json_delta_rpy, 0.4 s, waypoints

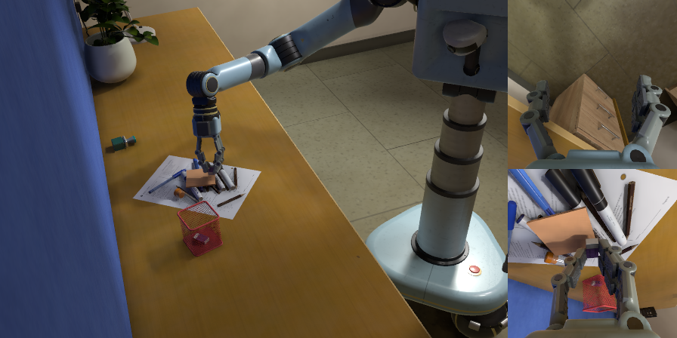R 513 -571 54, 32 18 -93, -35 93 6, 17. L 613 241 82, -5 0 -100, 0 100 0, 104. Camera 1462 111 914, -69 -40 -60, -45 89 -7

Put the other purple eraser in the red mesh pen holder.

{"right": {"position": {"x": 54.5, "y": 21.4, "z": 53.0}, "rotation": {"roll": -1.0, "pitch": -1.6, "yaw": -12.1}, "grip": 0.00}, "left": {"position": {"x": 0.0, "y": 0.2, "z": 0.0}}}
